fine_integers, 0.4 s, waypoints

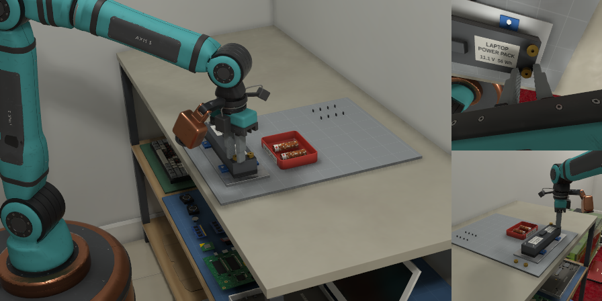R 616 -227 73, 0 0 -100, 66 -76 0, 22. Camera 541 -1786 898, 3 89 -46, 100 -7 -7
61583,-22668,7304,-29395,-10982,6,2179

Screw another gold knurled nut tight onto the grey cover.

61518,-22610,7369,-20125,-24140,5,2179
